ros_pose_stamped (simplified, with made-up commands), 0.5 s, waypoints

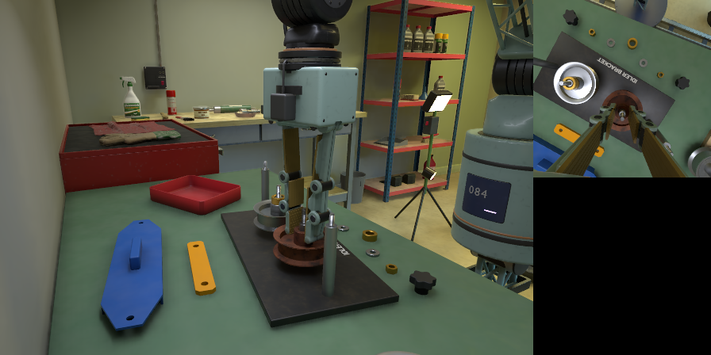R 825 125 85, 0 0 -100, -22 97 0, 31. Camera 1119 573 314, -43 -86 -28, -89 45 0
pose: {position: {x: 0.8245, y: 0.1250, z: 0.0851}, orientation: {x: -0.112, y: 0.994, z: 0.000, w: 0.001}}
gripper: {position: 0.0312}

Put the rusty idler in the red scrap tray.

pose: {position: {x: 0.8242, y: 0.1250, z: 0.1172}, orientation: {x: -0.112, y: 0.994, z: 0.000, w: 0.000}}
gripper: {position: 0.0000}
